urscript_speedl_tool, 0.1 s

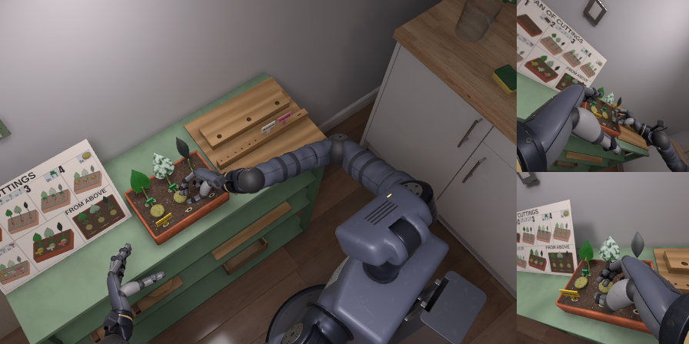R -186 1362 651, -63 67 -39, -55 -3 84, 18, tips 15 30 124, 24 63 125, 6 63 125, -10 40 66, -22 40 59. L -265 1226 404, 61 19 77, 79 -6 -61, 96, tips 15 12 123, 21 -106 124, 4 -106 125, -13 -107 122, -28 -104 102. Base. Camera 1480, 2 88 47, 100 -2 0

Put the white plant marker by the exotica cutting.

speedl(in_tool([-0.159, 0.062, -0.172, 0.03, -0.20, -0.02]), a=5) # right
rq_move(209) # right
set_thumb([0.000, 0.000, 0.000]) # right
set_index([0.000, 0.000, 0.000]) # right
set_middle([0.000, 0.000, 0.000]) # right
set_ring([0.000, 0.000, 0.000]) # right
set_little([0.000, 0.000, 0.000]) # right
speedl(in_tool([0.000, 0.000, 0.000, 0.00, 0.00, 0.00]), a=5) # left
rq_move(0) # left
set_thumb([0.000, 0.000, 0.000]) # left
set_index([0.000, 0.000, 0.000]) # left
set_middle([0.000, 0.000, 0.000]) # left
set_ring([0.000, 0.000, 0.000]) # left
set_little([0.000, 0.000, 0.000]) # left
set_base([0.000, 0.000, 0.00])
